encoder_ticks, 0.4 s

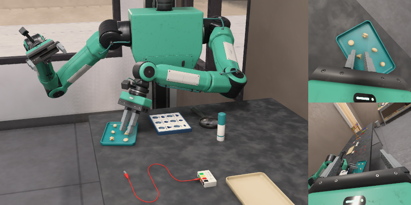R joints -23 43 62 133 -83 54 5, 424 -485 241, 93 36 -7, 30 -86 -41, 110. L joints 69 -5 -71 79 -128 81 28, 605 -228 27, 30 -36 -88, -76 -65 0, 24. Torso joints 546. Camera 1776 -292 571, -93 13 -36, 14 99 -1
1786,2536,2751,3558,1102,2667,2110,110,2836,1989,1244,2951,591,2964,2363,24,546

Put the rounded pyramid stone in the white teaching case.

1786,2536,2751,3558,1102,2667,2110,110,2831,1990,1240,2949,587,2958,2362,24,546
